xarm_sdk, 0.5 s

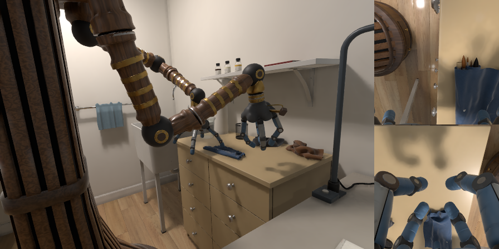R 635 -272 255, 17 0 -99, -69 71 -12, 48, tips 0 -34 178, 34 0 179, 0 34 178, -34 0 179. L 550 93 177, -2 7 -100, 71 71 4, 195, tips 0 137 159, 138 0 162, 0 -138 162, -138 0 162. Base. Camera 0 -781 494, 48 86 -18, 86 -50 -7
right.set_servo_cartesian([635.4, -271.9, 254.8, -173.0, 7.0, -134.8])
right.set_gripper_position(210)
right.move_thumb(0.0, -34.1, 178.3)
right.move_index(34.1, -0.1, 178.6)
right.move_middle(-0.2, 33.9, 178.4)
right.move_ring(-34.3, 0.4, 178.8)
left.set_servo_cartesian([550.3, 92.6, 177.3, 177.8, -3.6, 135.1])
left.set_gripper_position(850)
left.move_thumb(0.0, 136.7, 158.6)
left.move_index(138.1, 0.0, 161.6)
left.move_middle(0.2, -137.7, 161.8)
left.move_ring(-137.5, -0.3, 161.9)
base.move(0.0, 0.0, 0.0)

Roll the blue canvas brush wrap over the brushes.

right.set_servo_cartesian([635.3, -272.1, 254.9, -173.0, 7.1, -134.9])
right.set_gripper_position(211)
right.move_index(34.4, -0.1, 178.8)
right.move_middle(-0.5, 34.8, 178.9)
right.move_ring(-34.2, 0.5, 178.9)
left.set_servo_cartesian([543.2, 45.0, 184.4, 177.5, -1.6, 138.0])
left.move_thumb(0.0, 136.2, 158.8)
left.move_index(138.0, 0.0, 161.1)
left.move_middle(0.3, -138.3, 161.3)
left.move_ring(-138.5, -0.3, 161.3)
base.move(0.2, -0.1, 0.0)
